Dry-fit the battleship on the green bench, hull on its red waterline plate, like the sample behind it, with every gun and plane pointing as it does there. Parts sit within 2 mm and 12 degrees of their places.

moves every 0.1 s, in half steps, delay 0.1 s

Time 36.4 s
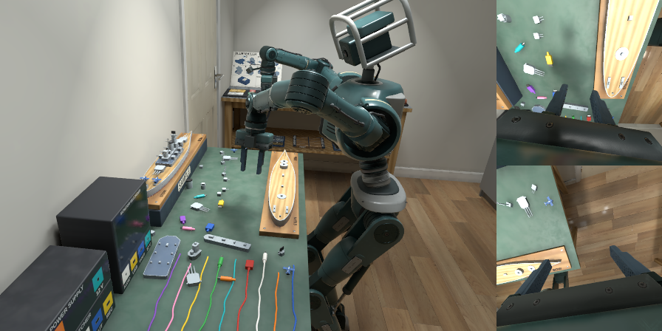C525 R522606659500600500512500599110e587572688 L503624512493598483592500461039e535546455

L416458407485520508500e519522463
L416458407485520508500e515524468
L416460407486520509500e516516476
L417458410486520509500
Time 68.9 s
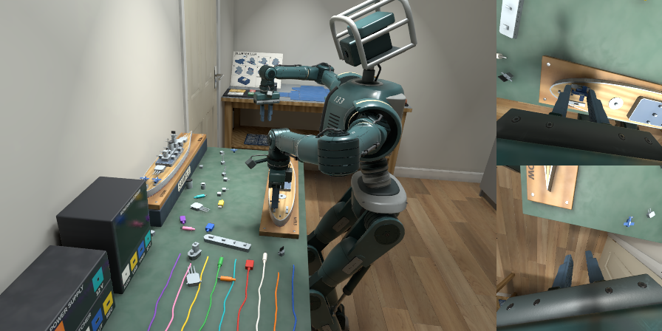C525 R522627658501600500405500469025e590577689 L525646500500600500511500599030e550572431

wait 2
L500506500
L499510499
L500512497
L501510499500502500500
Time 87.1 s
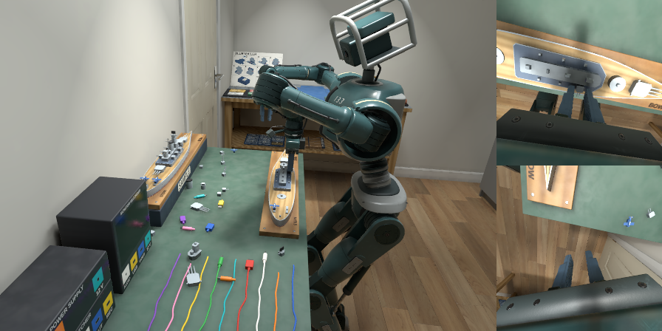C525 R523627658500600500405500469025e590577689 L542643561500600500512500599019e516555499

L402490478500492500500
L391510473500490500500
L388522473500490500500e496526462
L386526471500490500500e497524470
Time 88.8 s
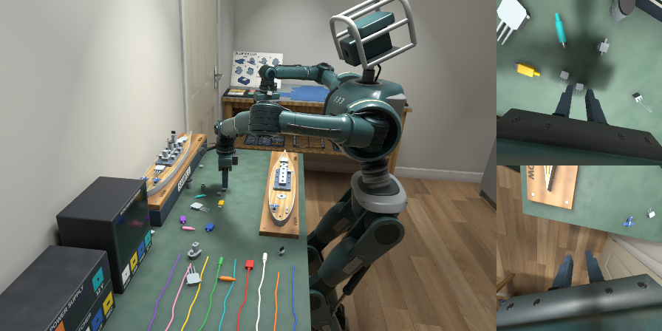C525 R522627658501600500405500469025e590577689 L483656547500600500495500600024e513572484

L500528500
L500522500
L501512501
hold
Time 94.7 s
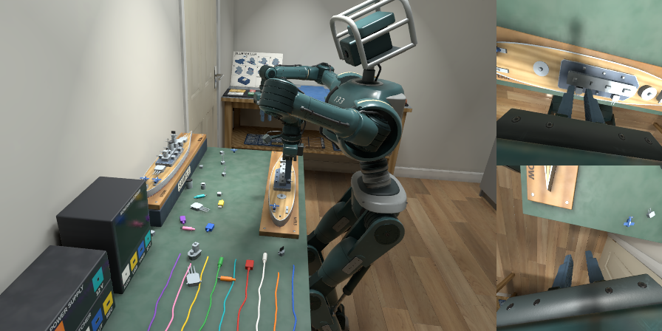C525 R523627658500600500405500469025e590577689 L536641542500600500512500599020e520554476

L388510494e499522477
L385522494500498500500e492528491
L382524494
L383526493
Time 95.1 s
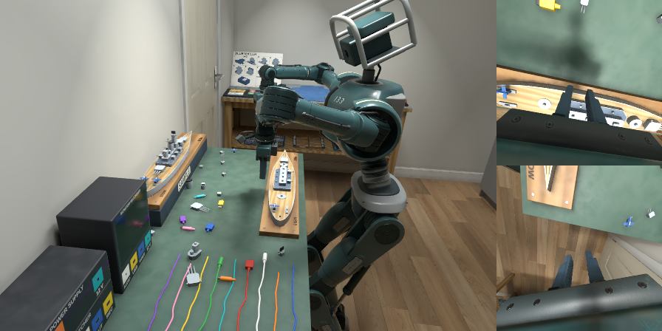C525 R522626658500600500405500469025e590577689 L514643541501600500512500599025e520557471

L385528494
L386532496
L391536497500498503500
L412540497
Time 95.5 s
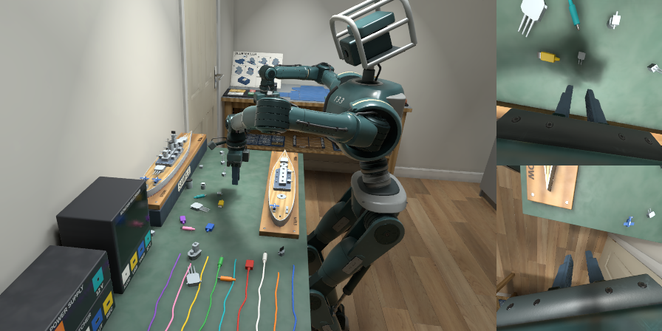C525 R522627658500600500405500469025e590577689 L490649539501600500511500599025e517565474

L439540499
L470528500500500500500
L489512501
hold
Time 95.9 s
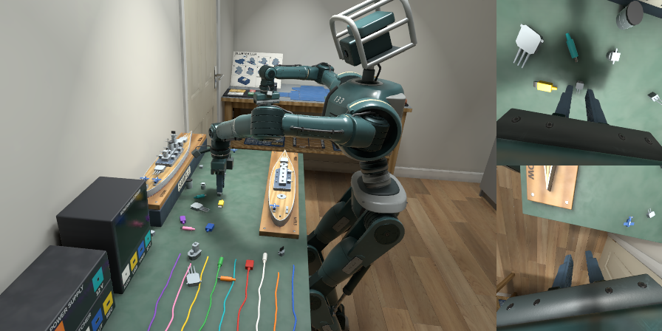C525 R522627658501600500405500469025e590577689 L479656539501600500511500599025e514572479

hold
hold
L500512500
L497522500
L497528500500498500500
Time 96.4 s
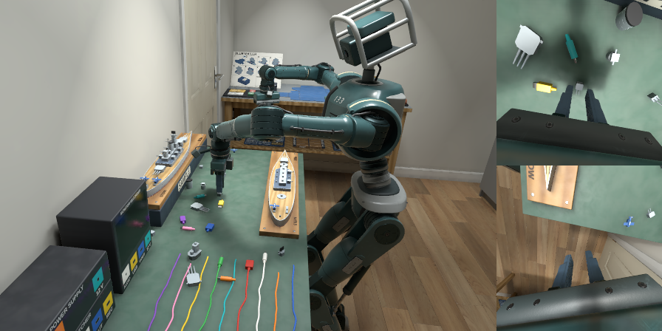C525 R522627658501600500405500469025e590577689 L479656539500600500511500599025e514572479

L500522500
L500514500
hold
hold
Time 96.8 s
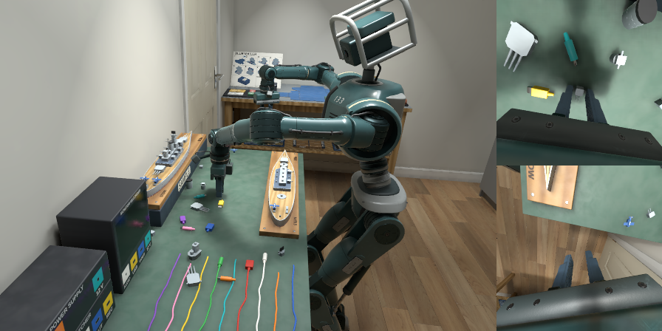C525 R522627658501600500405500469025e590577689 L478661539500600500510500600025e513575480

L500500500500500500486
hold
hold
hold
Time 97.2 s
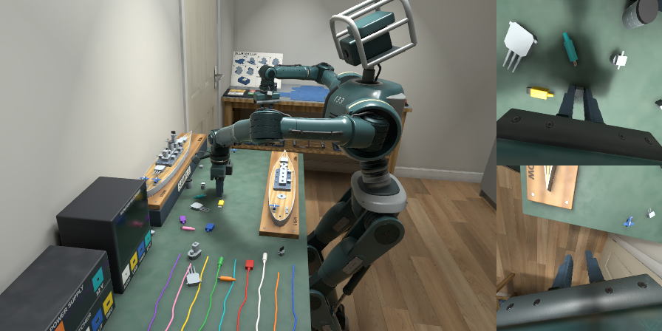C525 R522627658501600500405500469025e590577689 L478661539500600500510500600014e513575480

L501500499500500500496
L501500499500500500496
L500500500500500500505
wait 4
L500478500e503480500
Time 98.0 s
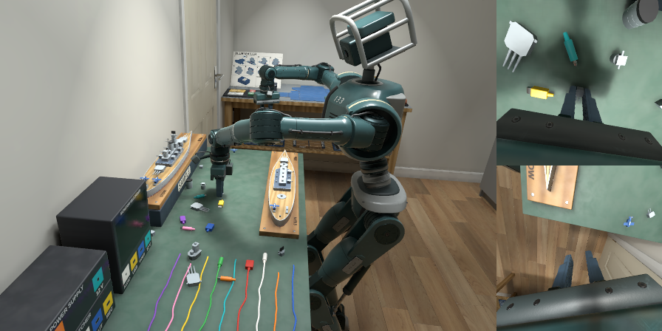C525 R522627658501600500405500469025e590577689 L479661539500600500510500600014e513575480

L506456500
L536446508
L572450516
L598458520
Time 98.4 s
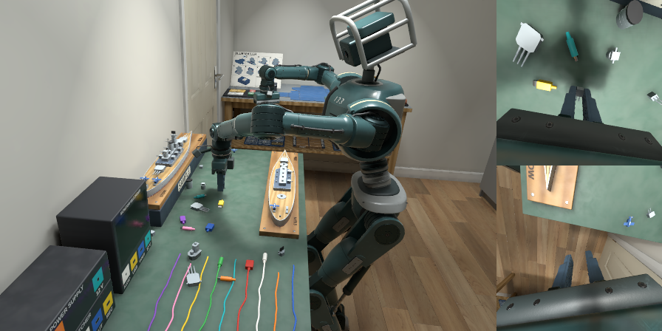C525 R522627658501600500405500469025e590577689 L481654539500600500510500600014e515570478

L607466520
L613472523
L615474524
L615474524e507464517
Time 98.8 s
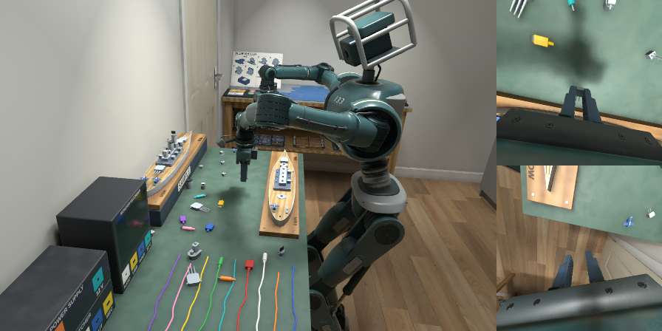C525 R522627658501600500405500469025e590577689 L503646544500600500510500600014e517562476

L615474524
L616478526
L612482524
L596496518
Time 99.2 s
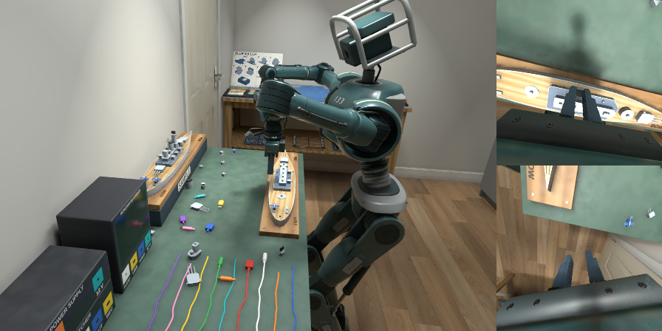C525 R522627658501600500405501469025e590577689 L527641549500600500510500600014e518555480

L573510514
L542522510
L514524505501502499500
L501518501
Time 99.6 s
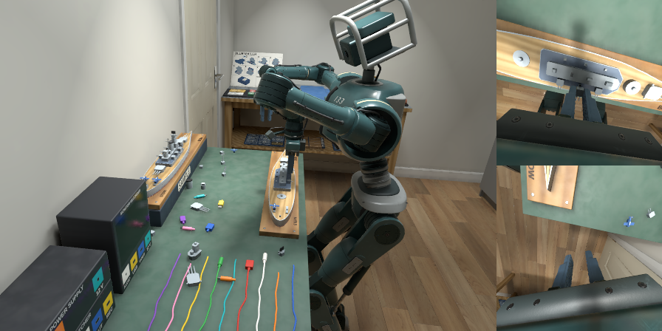C525 R522627658501600500405501469025e590577689 L542642552500600500510500600014e517553489

L499508499500500500500
hold
hold
hold
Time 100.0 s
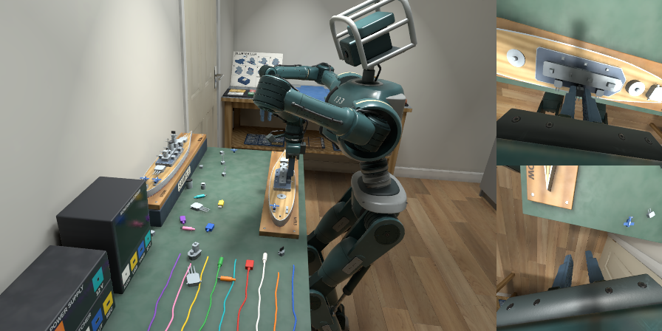C525 R522627658501600500405500469025e590577689 L542644552500600500510500599014e516555490

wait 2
L497504500500502500500e502494504
L497508500500504500500e500498503
L497510500
L499510499
L500510500
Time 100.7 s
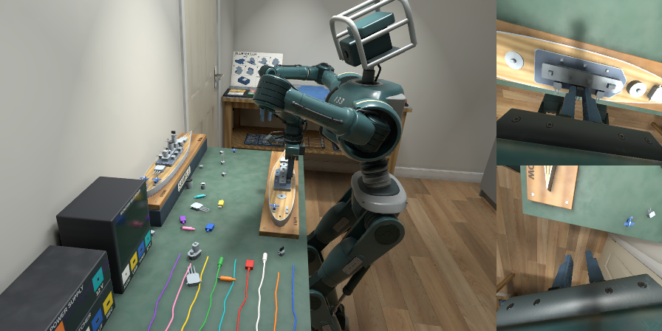C525 R523627658501600500405501469025e590577689 L542646552500600500512500599014e517555490

L500510500
L500508500
L500506500
hold
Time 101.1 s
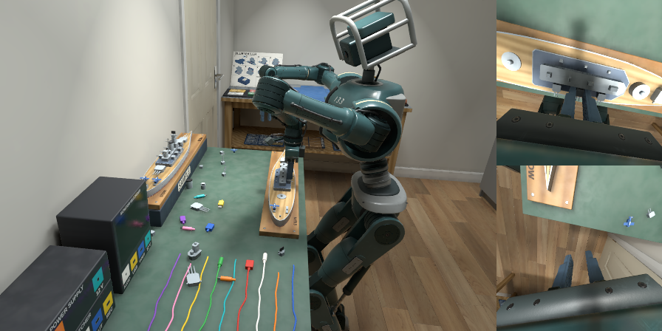C525 R522627658500600500405500469025e590577689 L542648552500600500512500599014e516556491

hold
hold
L500502500500500500510
L500502500500500500506
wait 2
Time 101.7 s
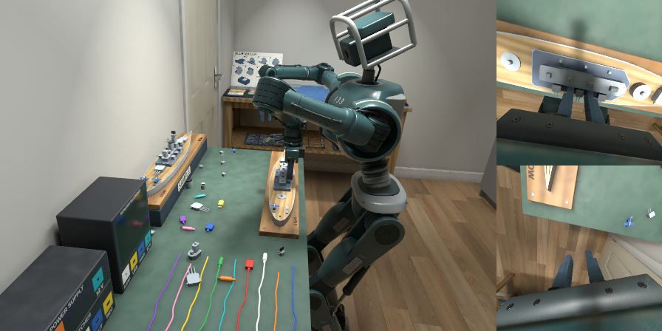C525 R522627658501600500405500469025e590577689 L542648552500600500512500599020e516556491

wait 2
R478510489500494500500 L500478500
R452522476500488500500 L498458493
R427536465500484500500 L482454463500492500500
R413542460500480500500 L466464430500482500505
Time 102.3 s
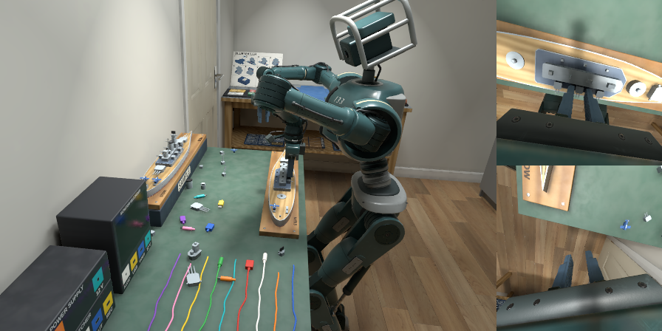C525 R518629656501600500406501465025e585576688 L542644551500600500512500599020e517554489

R404544455499478501500 L453472405500476500500
R402544453499478501500e401496455 L451478395500474500500e554498369
R402546453499478501500e402500448 L451482392500474500500e566506374
R402548456500478503500e407506442 L450482394500474500500
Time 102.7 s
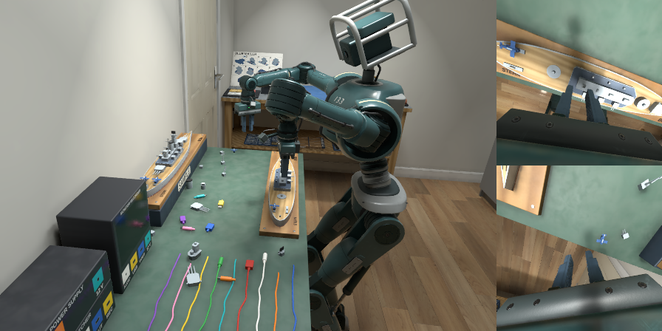C525 R499638647501600500413501451025e565575681 L533637534500600500497500600025e525552465

R405552456501478501500 L448482393497474500500
R411552459501478501500 L448482393497474500500
R430552467499484501500 L448482393499474501500e580552413
R452548479499490501500 L448482393500474500500
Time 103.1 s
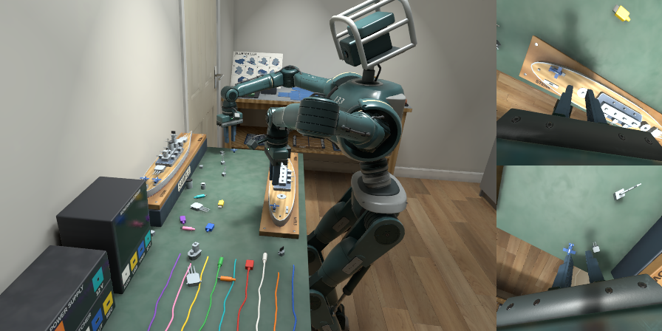C525 R479648638501600500421501438025e546579667 L523633512500600500478500598025e541557442

R475530492 L447482391497474500500
R490512496500498503500 L447482391497474500500
L448482393497474500500
L448482395499474501500
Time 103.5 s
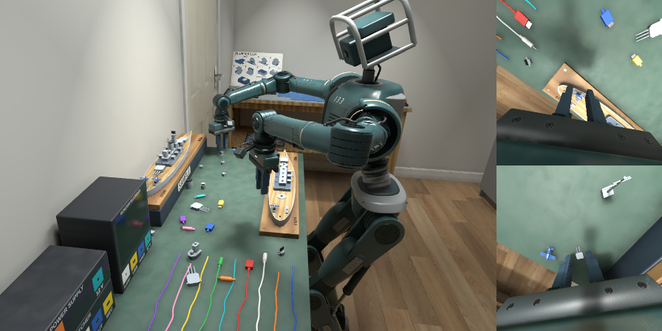C525 R473655635501600500424500434025e541583662 L512630490501600501460500592025e557568429

L455484409499478501500
L465488431499482501500
L479492460497490500500
hold
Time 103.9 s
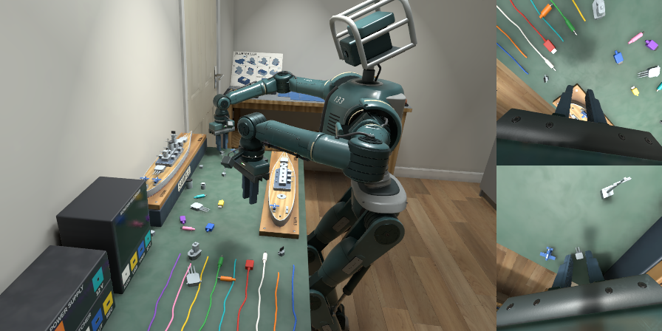C525 R473655635500600500425500434025e541583662 L503627471500600501446499584025e563573425

hold
hold
hold
R500510500
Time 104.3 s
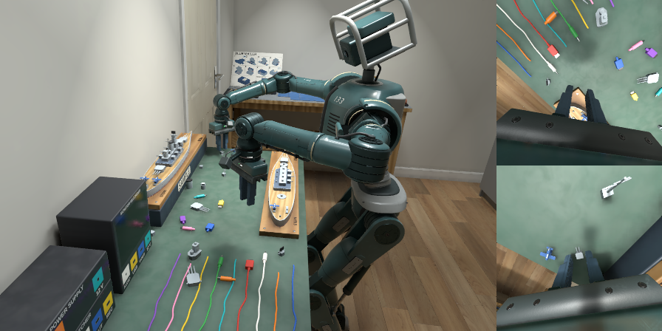C525 R473655635500600500424500434025e541583662 L503626469500600500445500584025e563573425

R500522500
R501526499
R501522499
R501514501
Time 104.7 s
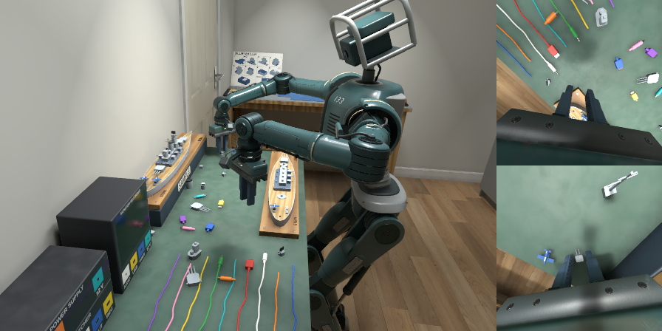C525 R473658635500600500424500434025e541584661 L502626469500600500445500584025e563573425

hold
R500500500
R500500500500500500486
hold
